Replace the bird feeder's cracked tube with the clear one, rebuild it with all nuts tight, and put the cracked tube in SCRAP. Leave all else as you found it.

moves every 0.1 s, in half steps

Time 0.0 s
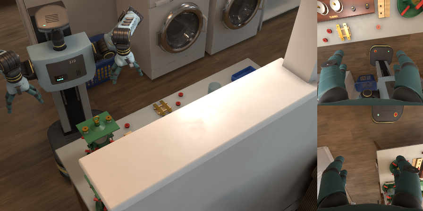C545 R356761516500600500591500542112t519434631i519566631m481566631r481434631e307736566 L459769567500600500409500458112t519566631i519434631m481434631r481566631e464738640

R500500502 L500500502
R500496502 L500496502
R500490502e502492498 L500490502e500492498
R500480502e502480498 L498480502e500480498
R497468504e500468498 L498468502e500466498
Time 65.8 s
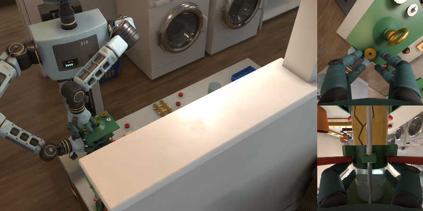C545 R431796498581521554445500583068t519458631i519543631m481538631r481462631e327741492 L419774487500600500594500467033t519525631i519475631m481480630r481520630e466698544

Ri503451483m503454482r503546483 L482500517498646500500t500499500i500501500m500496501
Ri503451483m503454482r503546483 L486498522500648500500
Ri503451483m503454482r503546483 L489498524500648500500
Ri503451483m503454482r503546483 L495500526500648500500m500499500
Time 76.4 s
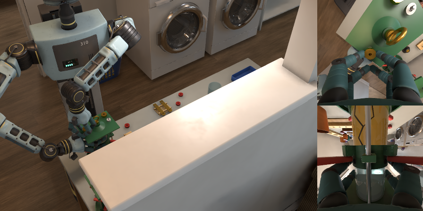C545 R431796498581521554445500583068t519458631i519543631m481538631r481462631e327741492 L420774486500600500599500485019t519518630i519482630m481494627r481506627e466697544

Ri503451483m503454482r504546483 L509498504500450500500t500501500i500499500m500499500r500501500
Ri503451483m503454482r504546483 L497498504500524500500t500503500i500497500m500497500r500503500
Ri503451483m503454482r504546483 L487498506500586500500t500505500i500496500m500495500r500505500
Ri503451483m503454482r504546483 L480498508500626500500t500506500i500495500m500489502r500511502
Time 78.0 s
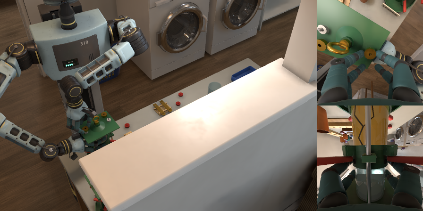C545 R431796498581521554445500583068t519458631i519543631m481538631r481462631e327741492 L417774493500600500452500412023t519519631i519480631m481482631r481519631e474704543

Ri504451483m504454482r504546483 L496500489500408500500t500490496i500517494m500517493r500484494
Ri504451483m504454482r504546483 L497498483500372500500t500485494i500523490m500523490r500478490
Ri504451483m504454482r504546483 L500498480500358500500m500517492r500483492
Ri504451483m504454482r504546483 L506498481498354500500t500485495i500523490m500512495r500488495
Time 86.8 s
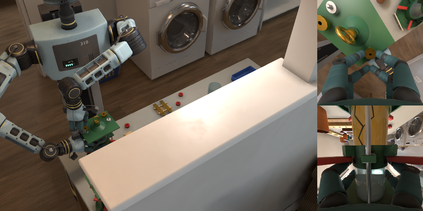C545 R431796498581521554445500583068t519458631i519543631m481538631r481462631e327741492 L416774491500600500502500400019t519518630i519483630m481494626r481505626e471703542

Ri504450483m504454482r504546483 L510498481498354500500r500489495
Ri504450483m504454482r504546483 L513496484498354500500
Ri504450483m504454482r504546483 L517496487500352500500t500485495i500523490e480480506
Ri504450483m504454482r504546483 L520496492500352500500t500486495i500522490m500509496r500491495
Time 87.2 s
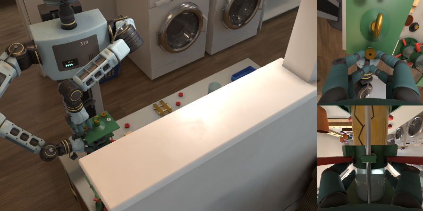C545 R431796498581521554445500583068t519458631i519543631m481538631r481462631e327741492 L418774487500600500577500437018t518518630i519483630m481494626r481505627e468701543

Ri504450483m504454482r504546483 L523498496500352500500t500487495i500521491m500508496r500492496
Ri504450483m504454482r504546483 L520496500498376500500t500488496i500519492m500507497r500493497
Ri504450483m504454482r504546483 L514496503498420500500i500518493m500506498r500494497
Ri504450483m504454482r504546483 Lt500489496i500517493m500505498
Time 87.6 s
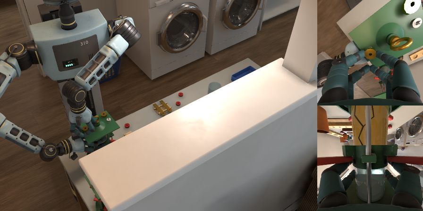C545 R431796498581521554445500583068t519458631i519543631m481538631r481462631e327741492 L421774486500600500600500506019t518518630i519483631m481493627r481505627e466697545

Ri504450483m504454482r504546483 Li500517494r500495498
Ri504450483m504454482r504546483 Lt500490497i500516494m500504498r500496498
Ri504450483m504454482r504546483 Lt500491497i500515495m500503499r500497499
Ri504450483m504454482r504546483
Ri504450483m504454482r504546483 Li500514495m500502499r500498499
Ri504450483m504454482r504546483 Lt500492497i500513495m500501499r500499499
Ri504450483m504454482r504546483 L501496504t500493498i500512496
Ri504450483m504454482r504546483 Lm500501500r500499500
Ri504450483m504454482r504546483 Lt500492497i500513495r500498499
Ri504450483m504454482r504546483 Lm500502499
Ri504450483m504454482r504546483
Ri504450483m504454482r504546483 Lt500493498m500501500r500499500
Ri504450483m504454482r504546483 Lt500494499i500510497
Ri504450483m504454482r504546483 L503498505t500498500i500504499
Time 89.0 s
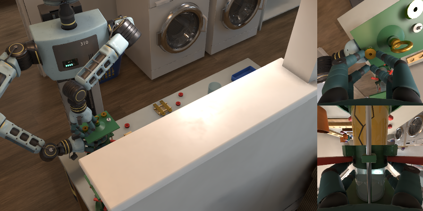C545 R431796498581521554445500583068t519458631i519543631m481538631r481462631e327741492 L421773486500600499599500510020t518518631i519482631m481492628r481507628e466696545

Ri504450483m504454482r504546483 L501498504500506500500t500501500i500499500m500499500r500501500
Ri504450483m504454482r504546483 L495498505500544500500t500503500i500497500m500497500r500503500
Ri504450483m504454482r504546483 L487500506500592500500t500505500i500496500m500495500r500505500
Ri504450483m504454482r504546483 L482500509500628500500t500506500i500495500m500489502r500512502
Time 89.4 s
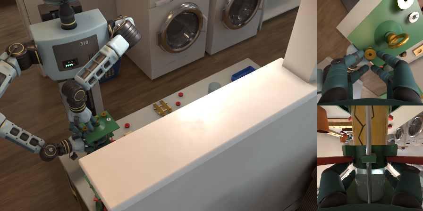C545 R431796498581521554445500583068t519458631i519543631m481538631r481462631e327741492 L420773487500600500598500479027t518522631i519479631m481489628r481510628e467697545

Ri504450483m504454482r504546483 L482500511500642500500t500502500m500488503r500512503
Ri504450483m504454482r504546483 L483498515500646500500i500498500r500511503
Ri504450483m504454482r504546483 L484500519500646498500m500493502
Ri504450483m504454482r504546483 L489500524500648498500t501500500r500504501
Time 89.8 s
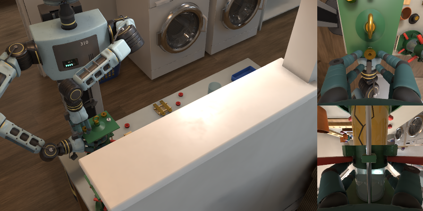C545 R431796498581521554445500583068t519458631i519543631m481538631r481462631e327741492 L417773489500600500548500412031t518524631i519476632m481478631r481522631e469702543

Ri504450483m504454482r504546483 L493500527500648500500r500503500
Ri504450483m504454482r504546483 L499498528500648500500e522512500
Ri504450483m504454482r504546483 L503498525500642500500t500495500i500506500m500505500r500495500
Ri504450483m504454482r504546483 L504498519500602500500r500495500
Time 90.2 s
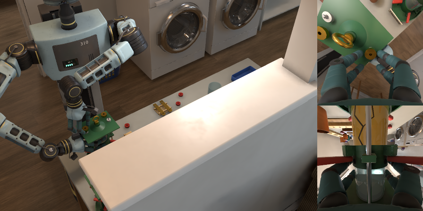C545 R431796498581521554445500583068t519458631i519543631m481538631r481462631e327741492 L417773493500600500465500406027t519521631i519478632m481479631r481522631e473704543

Ri504450483m504454482r504546483 L504498511500556500500t500495500i500506500m500505500
Ri504450483m504454482r504546483 L503500507500518500500t500499499i500503498m500502499
Ri504450483m504454482r504546483 L501500504500498500500t500494498i500511496m500510497r500491497
Ri504450483m504454482r504546483 L498498498500454500500t500488495i500520491m500518492r500482492
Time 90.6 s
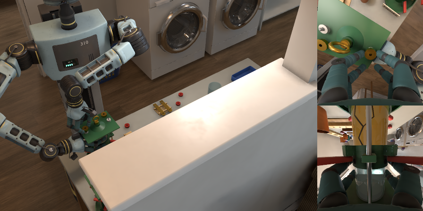C545 R431796498581521554445500583068t519458631i519543631m481538631r481462631e327741492 L417774493500600500454500411022t519520631i519482631m481486630r481515630e474705543

Ri504450483m504454482r504546483 L496498489500408500500t500484494i500523490m500521490r500479490
Ri504450483m504454482r504546483 L498498481500372500500t500487495i500519492m500512494r500488494
Ri504450483m504454482r504546483 L500498480500358500500t500485495i500522491m500509496r500491496
Ri504450483m504454482r504546483 L506496479498354500500t500484495i500523490m500510496r500490496
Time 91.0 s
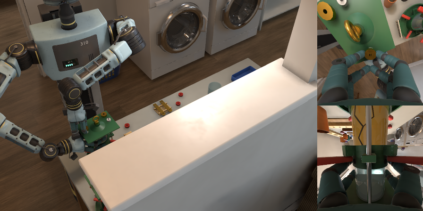C545 R431796498581521554445500583068t519458631i519543631m481538631r481462631e327741492 L417774490500600500524500403019t519518630i519483630m481495626r481506626e471703543

Ri504450483m504454482r504546483 L512496482498354500500
Ri504450483m504454482r504546483 L517496485498354500500m500510495e480478506
Ri504450483m504454482r504546483 L520496490498352500500t500487495i500522491m500508496r500492496
Ri504450483m504454482r504546483 L522498492500352500500t500489496i500519493m500505498r500495498
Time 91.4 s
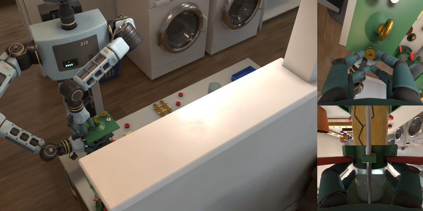C545 R431796498581521554445500583068t519458631i519543631m481538631r481462631e327741492 L419773487500600500589500455019t519517630i519482631m481495627r481506627e468700544

Ri504450483m504454482r504546483 L523498496500358502500t500492497i500514495m500503499r500497499
Ri504450483m504454482r504546483 L518498501500398502500t500497499i500506498m500501499r500499499
Ri504450483m504454482r504546483 L509498504498450500500t500501500i500499500m500499500r500501500
Ri504450483m504454482r504546483 L497498504500524500500t500503500i500497500m500498500r500502500
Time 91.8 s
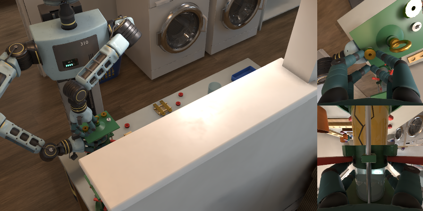C545 R431796498581521554445500583068t519458631i519543631m481538631r481462631e327741492 L422773487500600500600500507022t518519631i519480631m481493627r481508627e467696545

Ri504450483m504454482r504546483 L487498504500586498500t500505500i500496500m500496500r500504500
Ri504450483m504454482r504546483 L480498506500626500500t500506500i500495500m500489502r500511502
Ri504450483m504454482r504546483 L479498512500642500500i500497500m500487503r500512503
Ri504450483m504454482r504546483 L482500517500646500500t500501500m500488503r500511503
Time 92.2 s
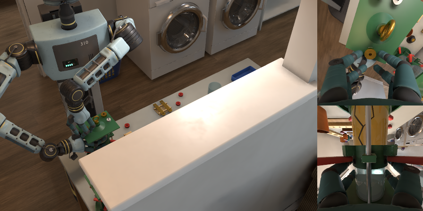C545 R431796498581521554445500583068t519458631i519543631m481538631r481462631e327741492 L418773487500600500581500441033t518525631i519476631m481483629r481517629e468700544

Ri504450483m504454482r504546483 L486500522500648500500m500492502r500508502
Ri504450483m504454482r504546483 L489500524500648500500m500495501
Ri504450483m504454482r504546483 L493498525500648500500r500503501
Ri504450483m504454482r504546483 L499498526500648500500e520512500
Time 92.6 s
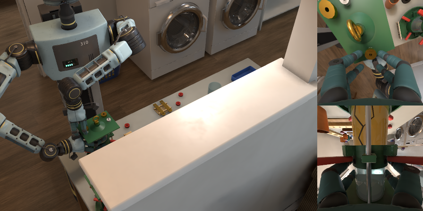C545 R431796498581521554445500583068t519458631i519543631m481538631r481462631e327741492 L417773491500600500506500400032t518524631i519476631m481477631r481523631e471703543

Ri504450483m504454482r504546483 L503498525500642500500t500496501i500505500m500504501r500496501
Ri504450483m504454482r504546483 L504500519500604500500
Ri504450483m504454482r504546483 Lt500496500i500505500m500504500r500495500
Ri504450483m504454482r504546483 Li500503499m500503499r500497499
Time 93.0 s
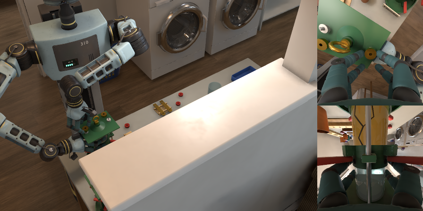C545 R431796498581521554445500583068t519458631i519543631m481538631r481462631e327741492 L417773493500600500452500412023t518520631i519480631m481481631r481519631e474705543

Ri504450483m504454482r504546483 L500498502500496500500t500493498i500510497m500510497r500490497
Ri504450483m504454482r504546483 L498498498500456500500t500487496i500518493m500518493r500482493
Ri504450483m504454482r504546483 L498498489500408500500t500484494i500524490m500523490r500477490
Ri504450483m504454482r504546483 L499498484498372500500m500517492r500483492
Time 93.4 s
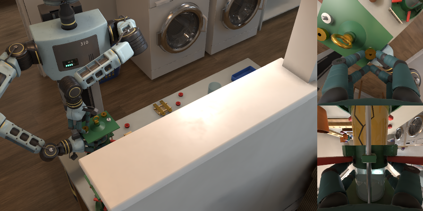C545 R431796498581521554445500583068t519458631i519543631m481538631r481462631e327741492 L417773492500600500481500402018t518518631i519483630m481494626r481506627e473704543

Ri504450483m504454482r504546483 L502498480498358500500i500520491m500509496r500491496
Ri504450483m504454482r504546483 L506498481498354500500t500488496i500516494m500505498r500495498
Ri504450483m504454482r504546483 L512496482500354500500t500490497i500514495m500502500r500497499
Ri504450483m504454482r504546483 L517498485500352500500t500492497i500512496m500501500r500499500
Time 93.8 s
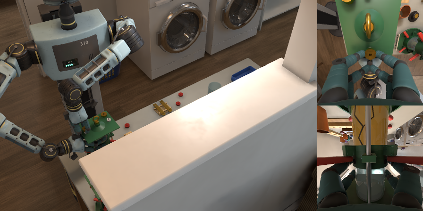C545 R431796498581521554445500583068t519458631i519543631m481538631r481462631e327741492 L418773488500600500562500422019t518518631i519483631m481493627r481506627e469702543

Ri504450483m504454482r504546483 L520496490498352500500t500493498i500510497m500499501r500501501e484478507
Ri504450483m504454482r504546483 L522498492498352500500t500495498i500508497m500497501r500503501e486474510
Ri504450483m504454482r504546483 L523498498498358500500t500496499i500506498
Ri504450483m504454482r504546483 L518498501500398502500t500498500i500502499m500499500r500501500
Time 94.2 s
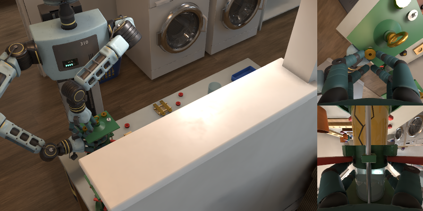C545 R431796498581521554445500583068t519458631i519543631m481538631r481462631e327741492 L421773486500600500600500495020t518518631i519482631m481491628r481509628e467698544

Ri504450483m504454482r504546483 L509498504500450500500t500501500i500499500m500501499r500499499
Ri504450483m504454482r504546483 L497498504500524500500t500503500i500498500m500499500r500501500
Ri504450483m504454482r504546483 L487498504500586500500t500505500i500496500m500496500r500504500
Ri504450483m504454482r504546483 L480498508500628500500t500506500i500494500m500489502r500511502
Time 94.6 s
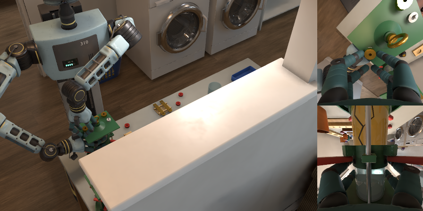C545 R431796498581521554445500583068t519458631i519543631m481538631r481462631e327741492 L420773487500600500598500479027t518522631i519479631m481489628r481511628e467698544

Ri504450483m504454482r504546483 L479500512500644500500t501503500i500496500m500488502r500512502
Ri504450483m504454482r504546483 L482500517500646500500i500498500m500490502r500511502
Ri504450483m504454482r504546483 L486500520500646500500m500493502r500507502
Ri504450483m504454482r504546483 L490498522500646500500
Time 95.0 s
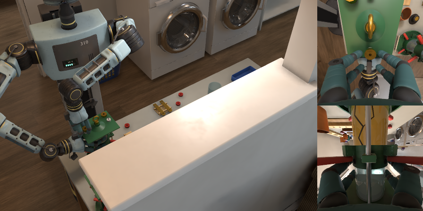C545 R431796498581521554445500583068t519458631i519543631m481538631r481462631e327741492 L417773489500600500548500412032t519524631i519476631m481478631r481522631e469702543

Ri504450483m504454482r504546483 L493498525500648500500r500502501
Ri504450483m504454482r504546483 L499498526500648500500
Ri504450483m504454482r504546483 L503500527500642500500t500495500i500505500m500505500r500495500
Ri504450483m504454482r504546483 L504500521500602500500e520508504
